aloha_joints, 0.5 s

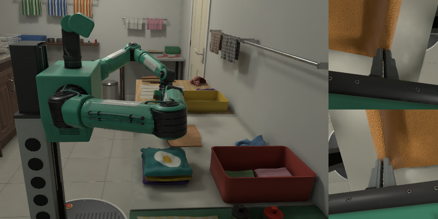R joints 97 33 -97 118 -75 67 -5, 446 -21 76, -14 32 -94, 99 -4 -16, 3. L joints 113 55 -116 121 -64 67 -34, 456 194 76, -16 -30 -94, -99 4 16, 4. Torso joints 504. Base. Camera 315 -1192 610, 11 93 -34, 99 -10 3
[1.967, 0.958, -2.022, 2.106, -1.125, 1.171, -0.600, 0.03, 1.695, 0.579, -1.687, 2.051, -1.310, 1.177, -0.088, 0.03, 0.504, 0.000, 0.000, 0.000]

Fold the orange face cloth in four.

[1.922, 0.791, -1.983, 1.752, -0.876, 1.386, -0.755, 0.03, 1.660, 0.519, -1.618, 1.725, -1.059, 1.362, -0.321, 0.03, 0.504, 0.000, 0.000, 0.000]
